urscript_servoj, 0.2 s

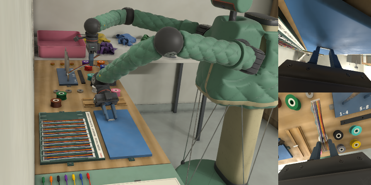R joints 97 44 -92 102 -85 91 -121, 789 -187 946, 0 0 -100, -1 -100 0, 25. L joints 107 22 -132 98 92 -104 -11, 748 225 807, -14 78 -61, -98 -18 0, 32. Torso joints 554. Base. Camera 1077 1688 1545, -28 -89 -37, -96 26 9
servoj([1.6865, 0.7649, -1.6139, 1.7820, -1.4900, 1.5876, -2.1182]) # right
rq_move(197) # right
servoj([1.8750, 0.3838, -2.3111, 1.7161, 1.6055, -1.8224, -0.2001]) # left
rq_move(182) # left
set_torso([0.554])
set_base([0.000, 0.000, 0.0000])

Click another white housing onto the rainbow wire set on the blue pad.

servoj([1.6829, 0.7072, -1.6037, 1.7399, -1.4396, 1.6208, -2.1003]) # right
rq_move(253) # right
servoj([1.9090, 0.4057, -2.2887, 1.7388, 1.6260, -1.8413, -0.2048]) # left
rq_move(255) # left
set_base([0.000, 0.000, 0.0011])
